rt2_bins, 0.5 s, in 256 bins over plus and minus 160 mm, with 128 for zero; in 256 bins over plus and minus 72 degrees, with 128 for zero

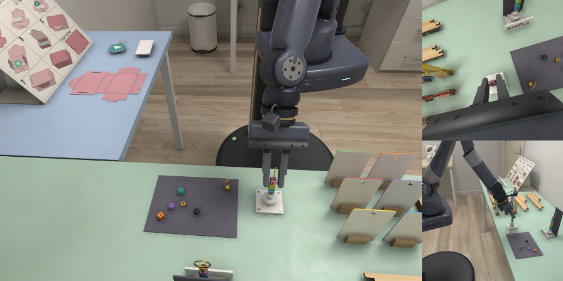R 504 -253 88, 50 -15 -85, -26 -97 1, 18. Camera 819 -419 566, -69 9 -72, 18 98 -4

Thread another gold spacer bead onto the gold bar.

0 119 131 142 128 128 128 207
